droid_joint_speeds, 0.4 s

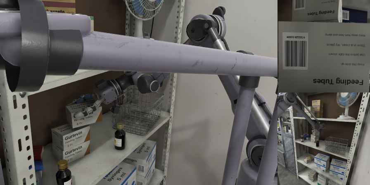R joints 6 43 133 66 85 -88, 561 160 169, 17 90 -40, -98 19 -1, 70. Camera -124 511 500, 69 -64 -33, -67 -74 4

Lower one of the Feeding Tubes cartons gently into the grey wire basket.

[0.14, -0.36, 0.11, -0.24, -0.47, 0.28, 0.37]
